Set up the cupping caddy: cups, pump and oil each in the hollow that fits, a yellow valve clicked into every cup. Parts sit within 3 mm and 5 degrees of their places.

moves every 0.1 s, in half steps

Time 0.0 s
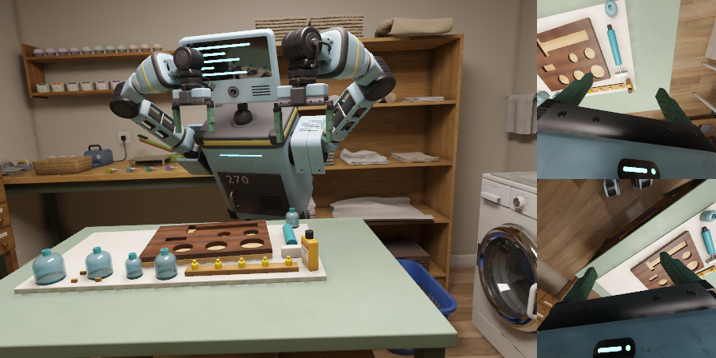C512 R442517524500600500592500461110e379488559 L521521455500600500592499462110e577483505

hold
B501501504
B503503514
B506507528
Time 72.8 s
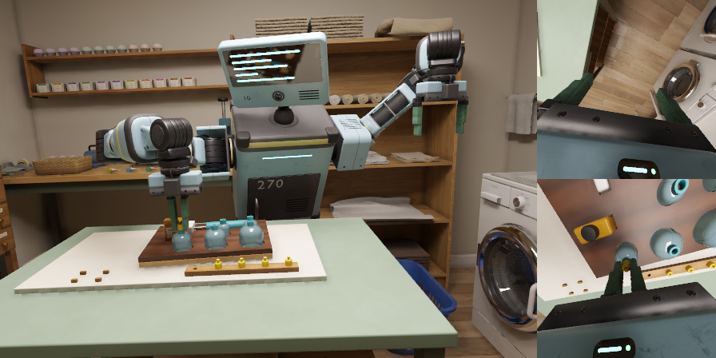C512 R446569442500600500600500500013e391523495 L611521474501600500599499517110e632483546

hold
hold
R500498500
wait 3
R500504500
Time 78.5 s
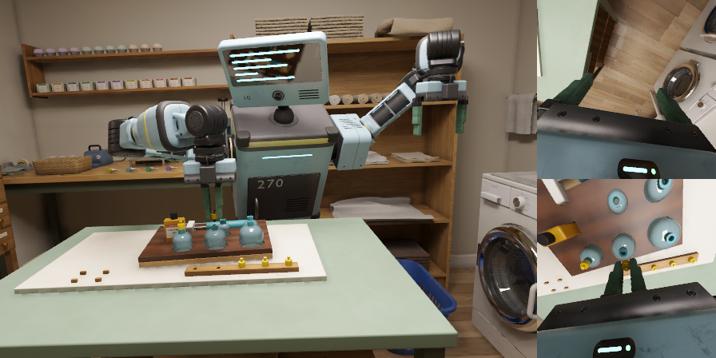C512 R466562441500600499600500499014e404517486 L611521474501600500599500517110e632483546

R497498519
R500512506
R500514500
R500508498
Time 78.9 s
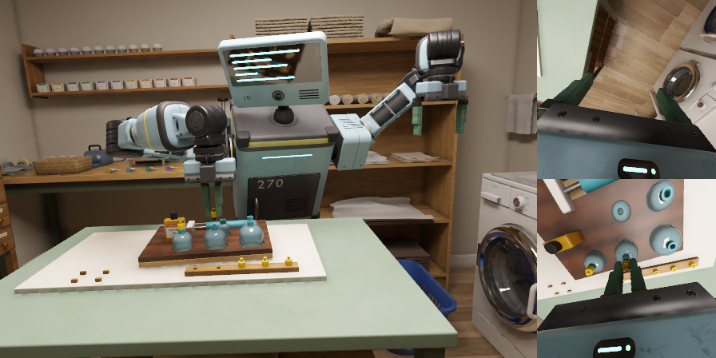C512 R465563444500600500600500499014e402518487 L611521474501600500599499517110e632483546

R500504500
hold
hold
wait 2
R500506498
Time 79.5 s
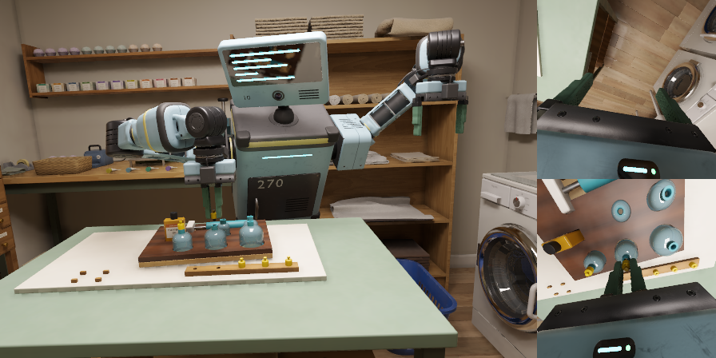C512 R465563444500600500600500499014e402518487 L611521474501600500599499517110e632483546

R499510496
R499512496
R500510498
R500510500
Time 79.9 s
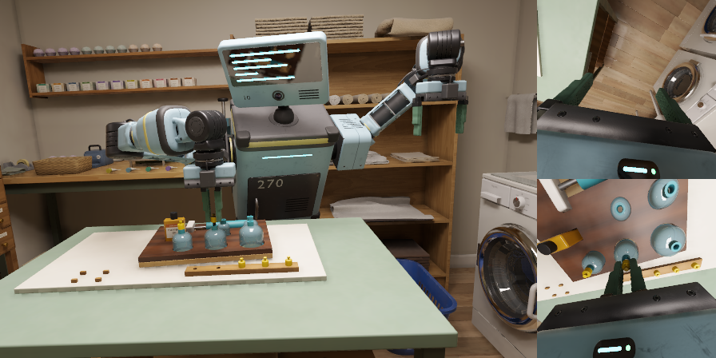C512 R465566443500600500600500499014e402519486 L611521474501600500599499517110e632483546

R500512500
R500518500
R500526500
R500534500
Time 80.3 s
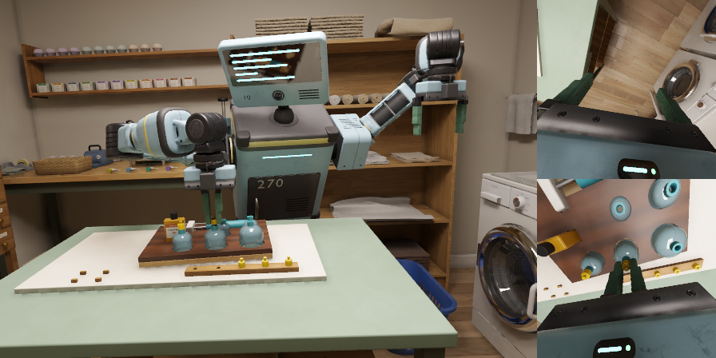C512 R465567443500600499600500499014e402520486 L611521475501600500599499517110e632483546

R500538500
R500532500
R500528500
R500518500
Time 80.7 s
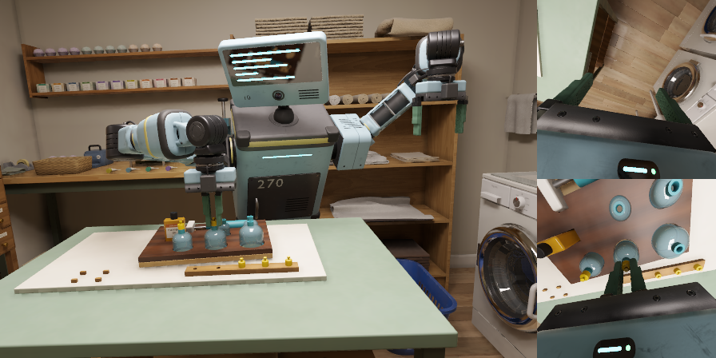C512 R465568443500600499600500499013e402520486 L611521475501600500599500517110e632483546

R500506500
R500498500
R500494500
R500492502
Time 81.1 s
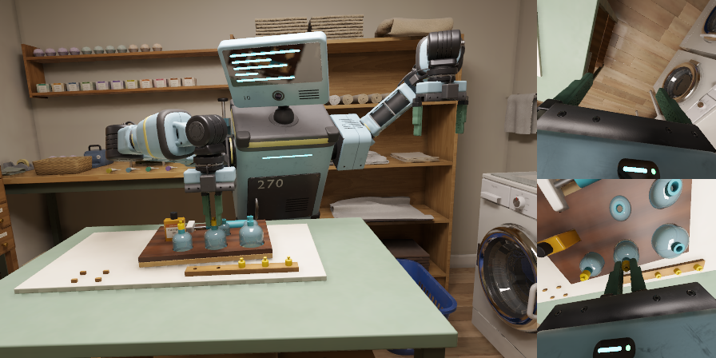C512 R465568443500600500600500499013e402520486 L611521474501600500599499517110e632483546

hold
hold
hold
R500504498
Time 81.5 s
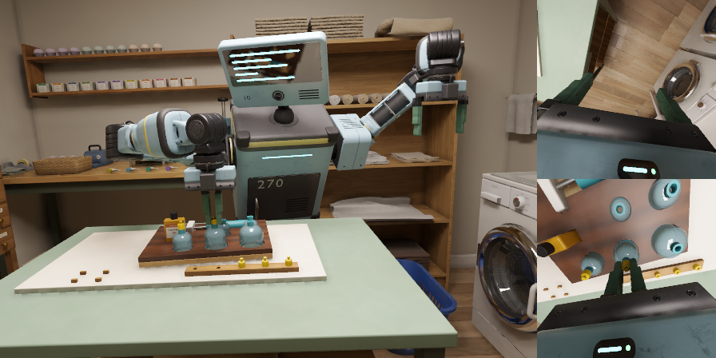C512 R465567443500600500600500499013e402520486 L611521474501600500599499517110e632483546

R500508500500500500514
R500508500
hold
hold
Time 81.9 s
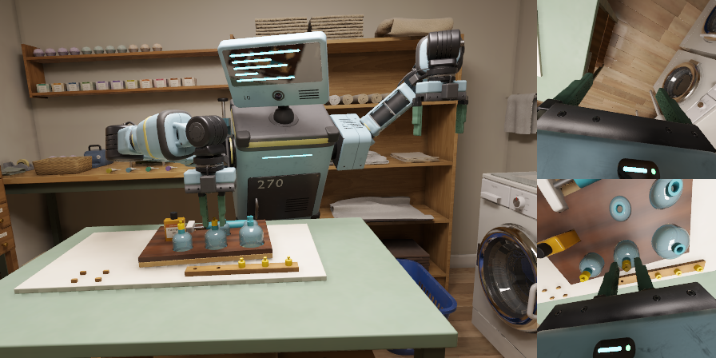C512 R465568443500600500600500499027e402521486 L611521474501600500599499517110e632483546

R500494500
R502472500
R505454495e512472499
R520464474
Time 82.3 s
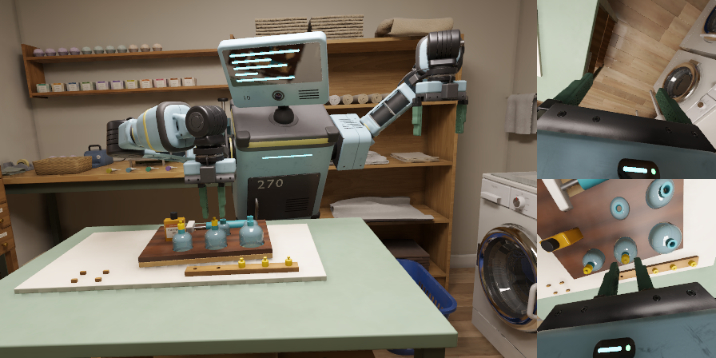C512 R466562442500600500600500499027e403518486 L611521474501600500599499517110e632483546

R537488451
R548526436
R551554433
R545560441
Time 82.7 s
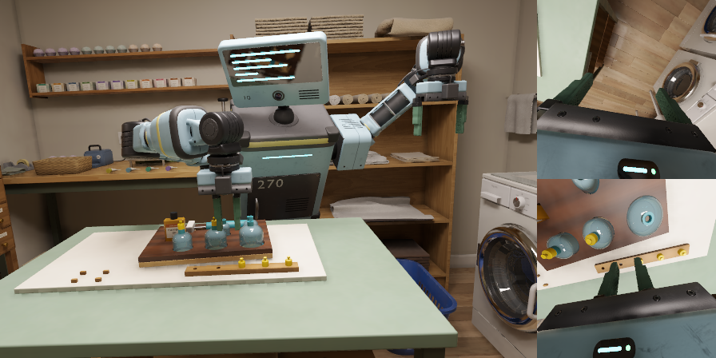C512 R476568429500600501600500499027e416519479 L611521474501600500599499517110e632483546

R537552451
R526538463
R518530473
R511524485
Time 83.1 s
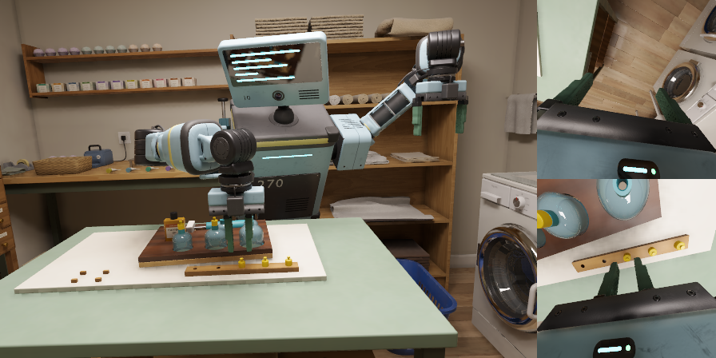C512 R482576421500600500600500499027e425523474 L611521474501600500599499517110e632483546

R503520495
R500514500
hold
R500504500
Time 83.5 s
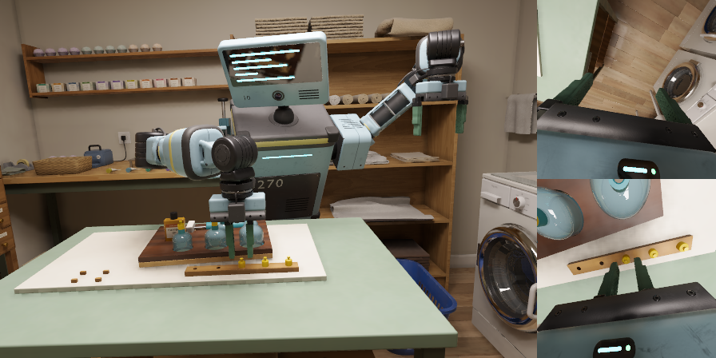C512 R482579421500600500600500499027e426525474 L611521474501600500599499517110e632483546

R500502500
hold
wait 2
R500512502
R499524502
